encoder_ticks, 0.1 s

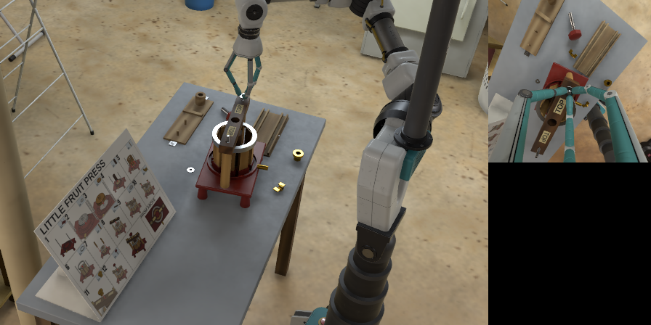R joints 123 45 -112 92 -70 89 29, 536 -187 252, 0 0 -100, -97 -24 0, 11, tips 0 -13 199, 10 6 198, -9 5 198. Torso joints 335. Base. Camera -194 1241 1378, 33 -67 -66, -87 -50 7
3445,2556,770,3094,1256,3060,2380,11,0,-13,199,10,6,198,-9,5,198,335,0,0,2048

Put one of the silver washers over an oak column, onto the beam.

3438,2558,768,3099,1251,3052,2383,0,0,-8,197,3,2,196,-2,1,196,335,0,0,2048
